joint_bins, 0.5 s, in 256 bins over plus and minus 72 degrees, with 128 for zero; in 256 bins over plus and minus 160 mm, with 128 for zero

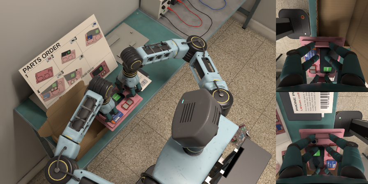R joints 84 43 -70 113 93 -103 -110, 420 -128 138, 0 5 -100, -100 0 0, 32, tips 19 -24 131, 19 25 131, -19 18 130, -19 -18 130. L joints 87 21 -74 101 90 -102 -101, 421 16 138, 0 -6 -100, 100 0 0, 31, tips 19 24 131, 19 -24 131, -19 -15 129, -19 15 129. Torso joints 600. Base. Camera 25 408 1247, 28 -43 -86, -78 -62 6

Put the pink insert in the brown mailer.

128 128 128 128 128 128 128 40 128 127 129 128 127 127 128 126 127 128 130 127 128 128 128 128 128 128 128 39 128 131 130 128 123 130 128 123 130 128 134 130 128 110 199 126
